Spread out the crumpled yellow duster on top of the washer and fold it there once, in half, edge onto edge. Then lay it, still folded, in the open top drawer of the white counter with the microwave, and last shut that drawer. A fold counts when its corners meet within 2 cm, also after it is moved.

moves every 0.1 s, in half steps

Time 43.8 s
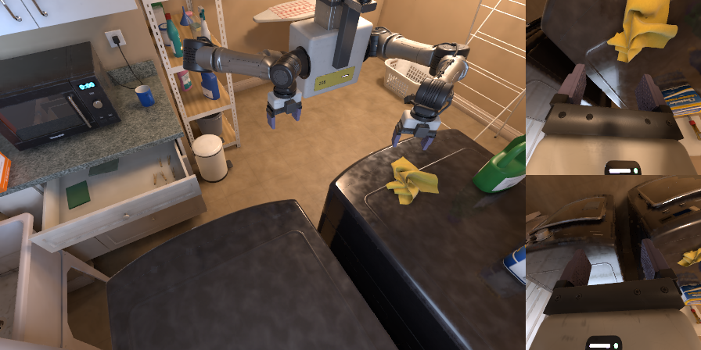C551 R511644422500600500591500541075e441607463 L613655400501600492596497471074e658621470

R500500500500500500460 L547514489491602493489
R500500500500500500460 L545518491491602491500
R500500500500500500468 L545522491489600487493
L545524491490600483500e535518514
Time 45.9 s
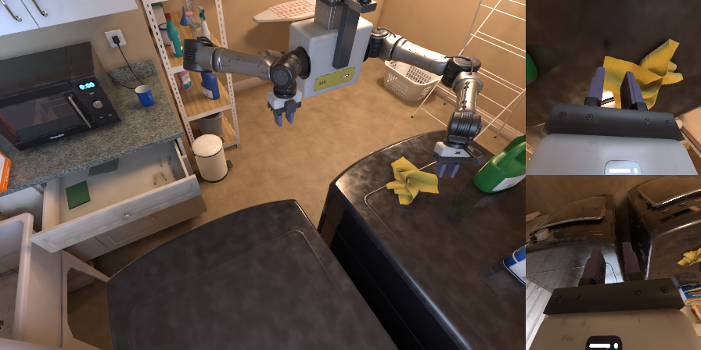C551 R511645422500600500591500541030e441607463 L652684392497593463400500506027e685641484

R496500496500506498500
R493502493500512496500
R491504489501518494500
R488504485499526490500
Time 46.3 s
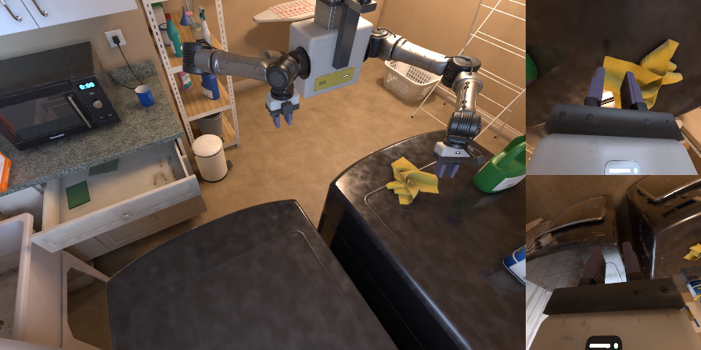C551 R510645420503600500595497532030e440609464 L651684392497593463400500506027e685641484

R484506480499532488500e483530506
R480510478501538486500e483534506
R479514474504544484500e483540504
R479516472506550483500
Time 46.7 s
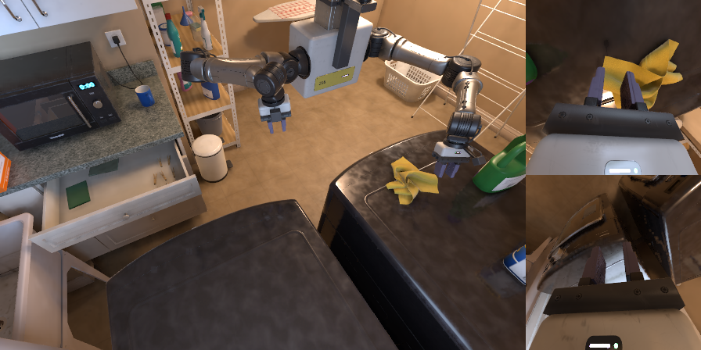C551 R506647415514599499599486503030e437617465 L651684392497593463400500506027e685641484

R481520468508552481500
R484524464510556479500
R486530460514560479500e491564493
R492536459518562478500
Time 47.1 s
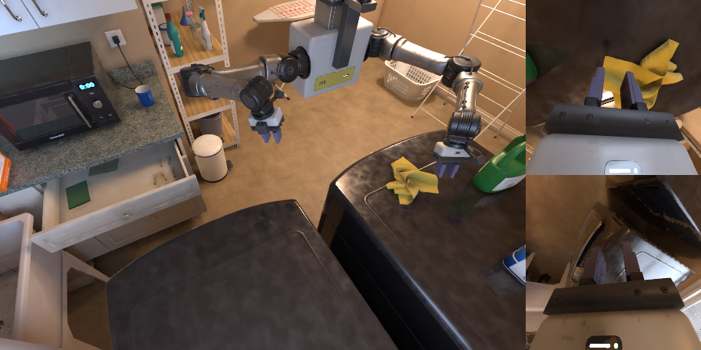C551 R502653407529596499588473461030e434630464 L651684392497593463400500506027e685641484

R499540456520562478500e500572480
R511542453524562478500e507578473
R521546450528562479500e518576464
R533548449532562479500e529574457
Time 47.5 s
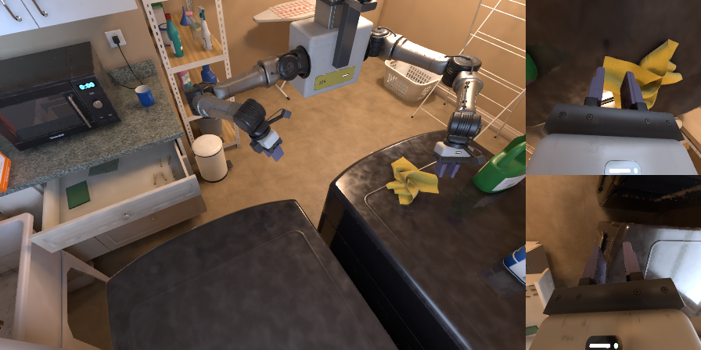C551 R505662397543590500557473422030e436646458 L651684392498593463400500506027e685640484

R548548449534560481500e537572452
R562544448538558484500e546564446
R576542448541556488500e557550438
R589540453543554492500e565544434
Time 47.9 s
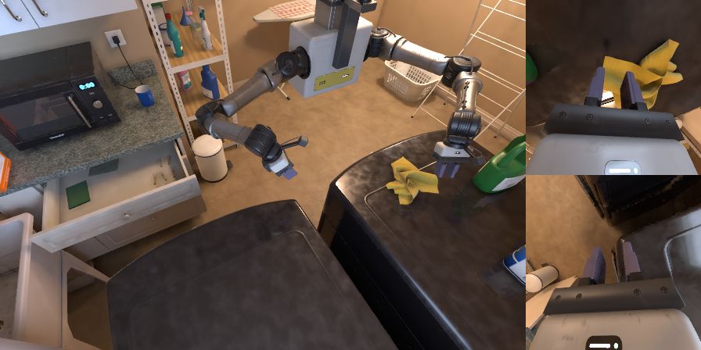C551 R519671387554584505518495402030e445659447 L651684392498593463400500506027e685641484

R601538458541552496500e573538433
R610534463540550502500e579526434
R616528468539548508500e586512433
R619524474539546512500e589502435
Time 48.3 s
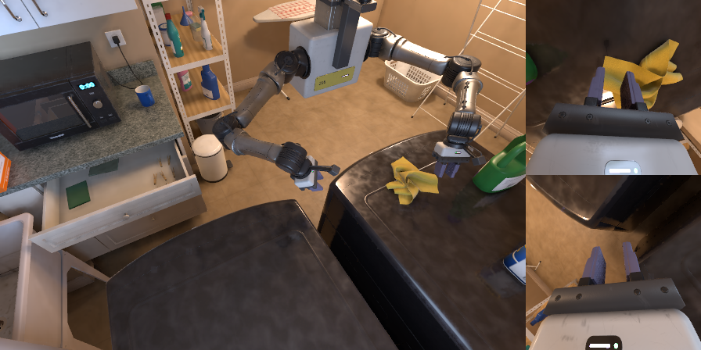C551 R539677380554583510486521403030e462665433 L651684392498593463400500506027e685641484

R620522482535544516500e591496441
R620516490530544521500e592484445
R615512494526544525500e594472450
R611506496519544526500e595468456
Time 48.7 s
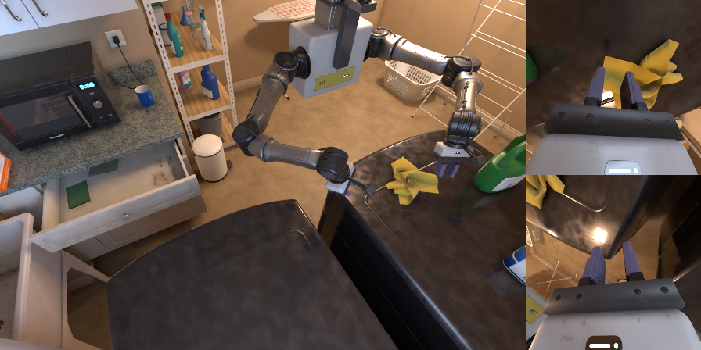C551 R567681377544589513449537422030e482662421 L651684392498593463400500506027e685641484

R605502499513544526500e593460461
R597498500509544527500e590456469
R588492501503544526500e587450475
R582488501499544524500e584444481
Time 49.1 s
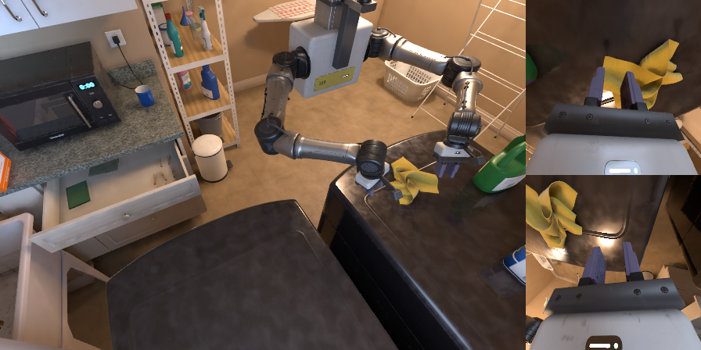C551 R587680377530595507422528445030e501653414 L652684392498593463400500506027e685641484

R572486500494544521500e576446488
R563484497490544521500e573448492
R557484498488542519500e571446497
R549482497486538517500e560450502
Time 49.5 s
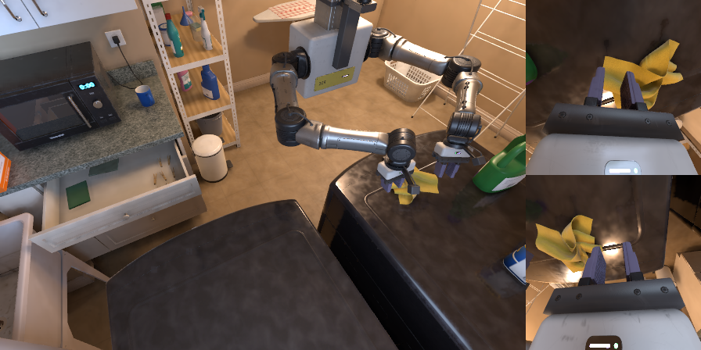C551 R600677377515599493405513470030e517642412 L652684392498593463400500506027e685641484

R539480494484536514500e558454504
R535478494483532510500e548454507
R529480495483530508500e541460508
R525480495485526506500e535466510
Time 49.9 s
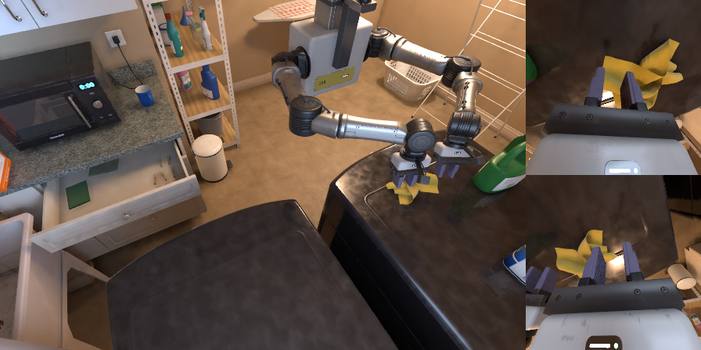C551 R607673376504598479400503492030e528632413 L651684392498593463400500506027e685641484

R521482494485522505500e533474508
R517484496487518505500e527474509
R510488497490514503500e519482506
R508490497492510501500e512486505
